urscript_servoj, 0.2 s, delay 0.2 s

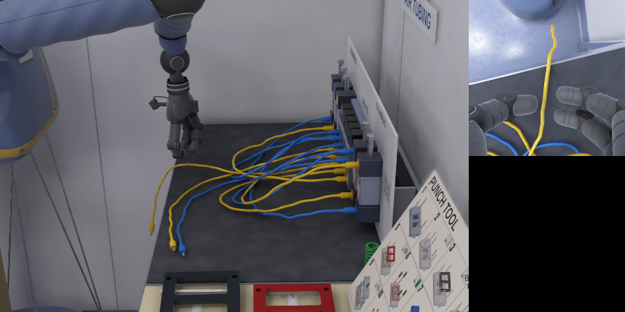R joints 106 20 -112 129 -69 -1 123, 545 -10 50, 5 -1 -100, 29 96 1, 21, tips 0 -23 159, 15 21 160, -15 20 160. Torso joints 648. Base. Camera 774 -1792 821, -5 91 -40, 100 4 -3
servoj([1.8576, 0.3498, -1.9611, 2.2492, -1.2026, -0.0134, 2.1424])
rq_move(221)
set_thumb([0.000, -0.023, 0.159])
set_index([0.015, 0.021, 0.160])
set_middle([-0.015, 0.020, 0.160])
set_torso([0.648])
set_base([0.000, 0.000, 0.0000])

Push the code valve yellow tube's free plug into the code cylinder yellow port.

servoj([1.8453, 0.3479, -1.9670, 2.2458, -1.2008, -0.0248, 2.1394])
rq_move(220)
set_thumb([0.000, -0.022, 0.159])
set_middle([-0.015, 0.021, 0.160])
